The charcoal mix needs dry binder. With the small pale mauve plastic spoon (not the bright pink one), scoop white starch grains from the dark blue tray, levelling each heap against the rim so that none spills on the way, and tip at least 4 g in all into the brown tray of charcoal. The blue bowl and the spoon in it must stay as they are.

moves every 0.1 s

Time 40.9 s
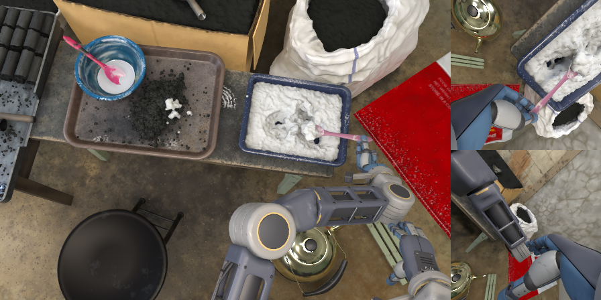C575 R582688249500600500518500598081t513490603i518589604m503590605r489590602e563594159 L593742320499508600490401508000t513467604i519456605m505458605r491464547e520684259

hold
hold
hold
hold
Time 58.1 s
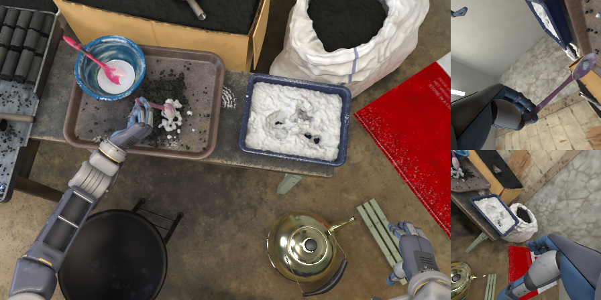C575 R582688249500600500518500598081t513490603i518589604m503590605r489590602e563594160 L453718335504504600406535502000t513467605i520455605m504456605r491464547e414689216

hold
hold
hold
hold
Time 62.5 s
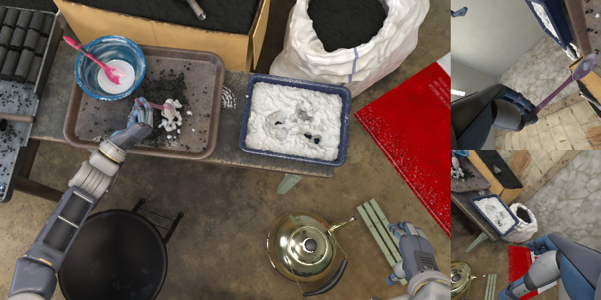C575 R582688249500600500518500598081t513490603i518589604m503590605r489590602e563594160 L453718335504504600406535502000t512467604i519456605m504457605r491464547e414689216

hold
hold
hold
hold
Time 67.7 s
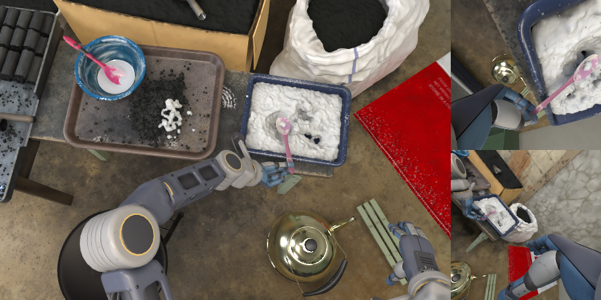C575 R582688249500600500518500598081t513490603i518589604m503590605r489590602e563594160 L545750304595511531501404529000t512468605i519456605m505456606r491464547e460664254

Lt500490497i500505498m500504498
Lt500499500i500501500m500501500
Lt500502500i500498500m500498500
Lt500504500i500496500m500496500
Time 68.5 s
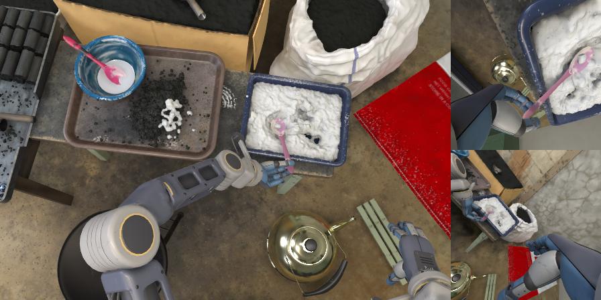C575 R582688249500600500518500598081t513490603i518589604m503590605r489590602e563594160 L545750304595511531501404529015t512475604i519447605m506447605r491466552e460664254

L498499499t501509500i501490500m500490500r500501504
L494498497t501521500i500479500m500480500
L488497495t500531500i500469500m500474501
L481496493t500527499i500473499m500472500
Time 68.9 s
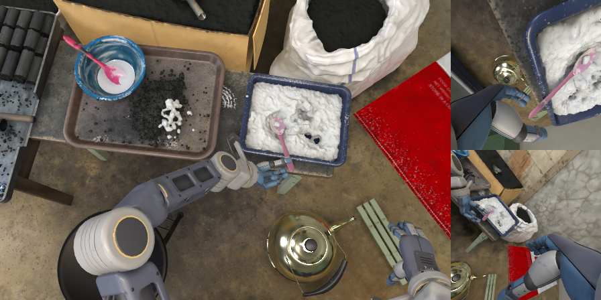C575 R582688249500600500518500598081t513490603i518589604m503590605r489590602e563594160 L542749303595511531501404529063t512499605i520421606m505425606r491467555e458663253

L476493487t500517498
L472486480
L475479472
L483472466
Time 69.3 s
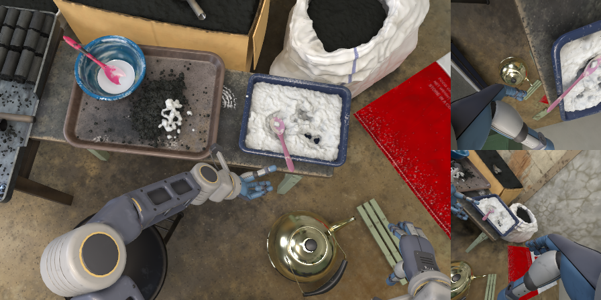C575 R582688249500600500518500598081t513490603i518589604m503590605r489590602e563594160 L531743294594511531501404529081t513510603i520412605m506410605r491467555e448656246

L492468463t500501500
L498467463500501500500
L501471467
L502478475
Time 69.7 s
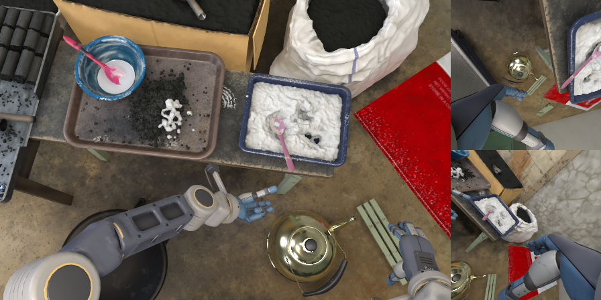C575 R582688249500600500518500598081t513490603i518589604m503590605r489590602e563594160 L530730279595511530502404529081t513511603i520412605m506410605r491467555e443643235

L502486484
L501493492
hold
hold
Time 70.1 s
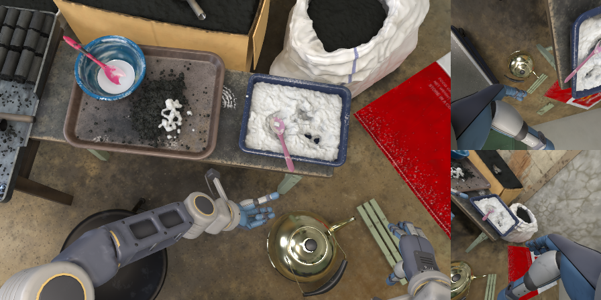C575 R582688249500600500518500598081t513490603i518589604m503590605r489590602e563594160 L531728276595511530502404529081t513511603i520412605m506410605r491467555e442640232

hold
hold
hold
hold
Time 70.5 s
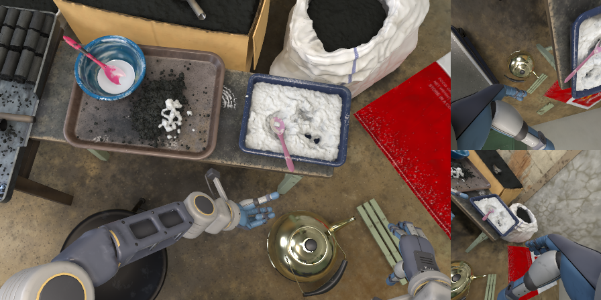C575 R582688249500600500518500598081t513490603i518589604m503590605r489590602e563594160 L531728277595511530502404529081t513511603i520412605m506410605r491467555e442640232

L500500500
hold
hold
L500499499
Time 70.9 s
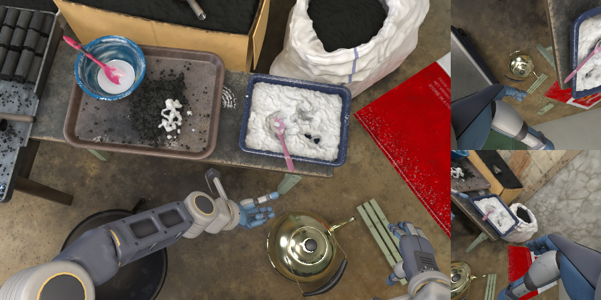C575 R582688249500600500518500598081t513490603i518589604m503590605r489590602e563594160 L531728277595511530502404529081t513511603i520412605m506410605r491467555e442640233

hold
hold
hold
hold
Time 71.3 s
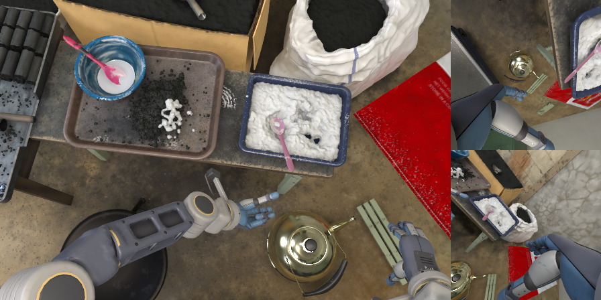C575 R582688249500600500518500598081t513490603i518589604m503590605r489590602e563594160 L531728277595511530502404529081t513511603i520412605m506410605r491467555e442640232

hold
hold
hold
hold
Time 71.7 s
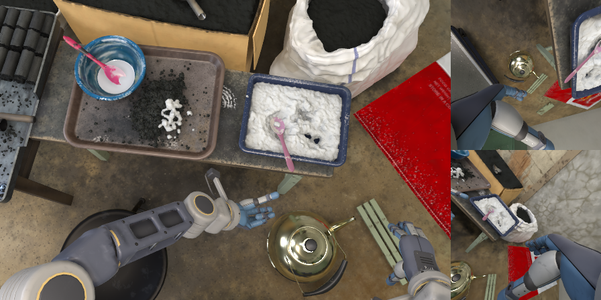C575 R582688249500600500518500598081t513490603i518589604m503590605r489590602e563594160 L531728277595511530502404529081t513511603i520412605m506410605r491467555e442640232

hold
hold
hold
hold
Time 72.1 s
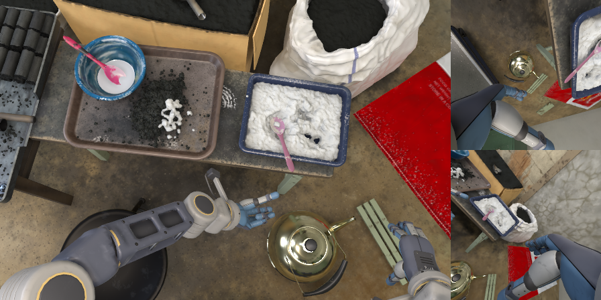C575 R582688249500600500518500598081t513490603i518589604m503590605r489590602e563594160 L531728277595511530502404529081t513511603i520412605m506410605r491467555e442640232

hold
hold
hold
hold
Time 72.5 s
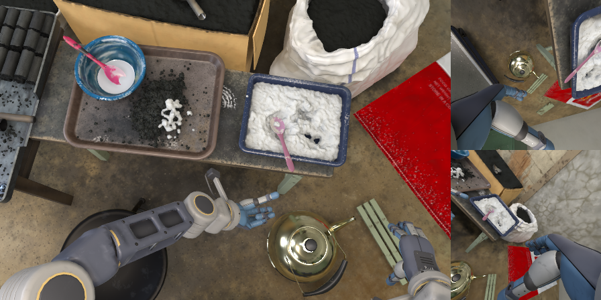C575 R582688249500600500518500598081t513490603i518589604m503590605r489590602e563594160 L531728277595511530502404529081t513511603i520412605m506410605r491467555e442640232

hold
hold
hold
hold
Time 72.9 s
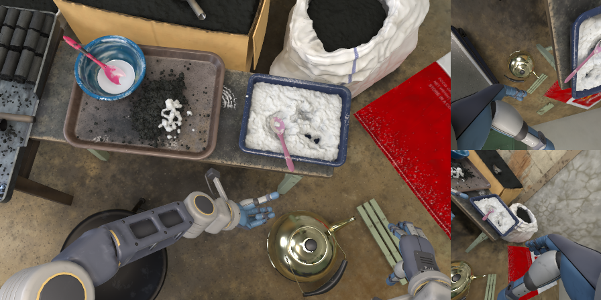C575 R582688249500600500518500598081t513490603i518589604m503590605r489590602e563594160 L531728277595511530502404529081t513511603i520412605m506410605r491467555e442640232

hold
hold
hold
hold
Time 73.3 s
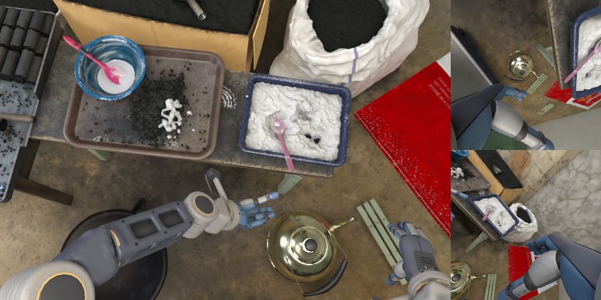C575 R582688249500600500518500598081t513490603i518589604m503590605r489590602e563594160 L531728277595511530502404529081t513511603i520412605m506410605r491467555e442640232

hold
hold
hold
hold
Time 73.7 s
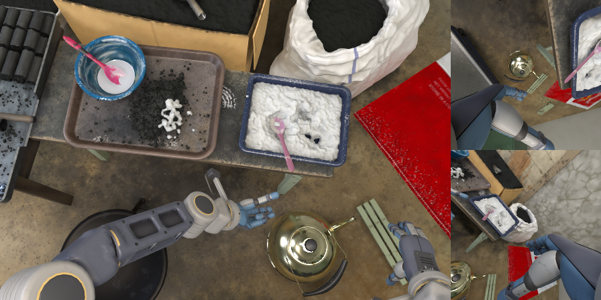C575 R582688249500600500518500598081t513490603i518589604m503590605r489590602e563594160 L531728277595511530502404529081t513511603i520412605m506410605r491467555e442640232

hold
hold
hold
hold
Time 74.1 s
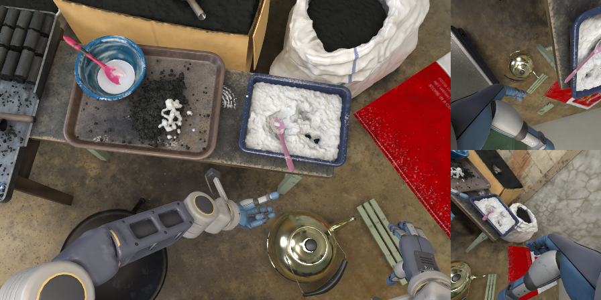C575 R582688249500600500518500598081t513490603i518589604m503590605r489590602e563594160 L531728277595511530502404529081t513511603i520412605m506410605r491467555e442640232

done
